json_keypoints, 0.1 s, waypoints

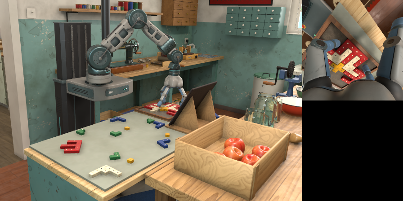R 413 233 44, 0 0 -100, 100 1 0, 100, tips 0 -59 157, 124 0 138, 0 59 157, -124 0 138. Base. Camera 1306 -1052 507, -61 74 -28, 77 64 3
{"arm": {"points": [413.0, 233.1, 164.0, 353.2, 231.9, 43.9, 473.2, 233.2, 44.2], "thumb": [0.0, -59.5, 157.3], "index": [123.8, 0.0, 138.3], "middle": [0.0, 59.5, 157.4], "ring": [-123.7, 0.0, 138.4]}, "base": [0.0, 0.0, 0.000]}

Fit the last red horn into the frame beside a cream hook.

{"arm": {"points": [413.8, 230.6, 175.9, 356.8, 229.8, 55.8, 471.2, 231.0, 56.0], "thumb": [0.0, -54.5, 157.3], "index": [123.4, 0.0, 139.0], "middle": [0.0, 54.5, 157.4], "ring": [-124.0, 0.0, 138.1]}, "base": [0.2, 0.0, -0.001]}
